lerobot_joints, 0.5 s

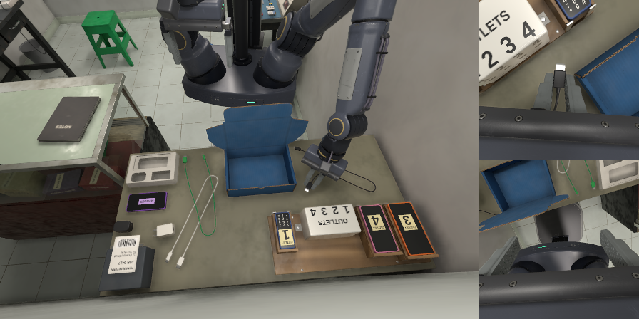R joints 92 -42 96 81 22 95 8, 376 -31 442, 0 0 -100, 0 -100 0, 110. L joints 3 35 -17 105 15 21 -60, 505 282 114, 30 -17 -94, -48 -88 0, 15. Torso joints 573. Base. Camera 797 117 742, -49 -9 -87, -13 99 -4
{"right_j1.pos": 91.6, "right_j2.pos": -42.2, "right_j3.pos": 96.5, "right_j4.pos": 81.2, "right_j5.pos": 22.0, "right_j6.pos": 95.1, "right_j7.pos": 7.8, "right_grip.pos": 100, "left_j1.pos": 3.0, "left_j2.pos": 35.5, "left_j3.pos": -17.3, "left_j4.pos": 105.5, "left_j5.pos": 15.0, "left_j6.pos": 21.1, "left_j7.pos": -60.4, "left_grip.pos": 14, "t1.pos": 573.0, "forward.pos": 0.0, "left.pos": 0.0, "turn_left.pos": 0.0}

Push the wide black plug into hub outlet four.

{"right_j1.pos": 91.5, "right_j2.pos": -42.2, "right_j3.pos": 96.4, "right_j4.pos": 81.2, "right_j5.pos": 22.0, "right_j6.pos": 95.1, "right_j7.pos": 7.8, "right_grip.pos": 100, "left_j1.pos": -11.3, "left_j2.pos": 48.0, "left_j3.pos": -31.7, "left_j4.pos": 102.6, "left_j5.pos": 26.5, "left_j6.pos": 11.0, "left_j7.pos": -30.4, "left_grip.pos": 0, "t1.pos": 573.0, "forward.pos": -0.1, "left.pos": -0.2, "turn_left.pos": 0.0}
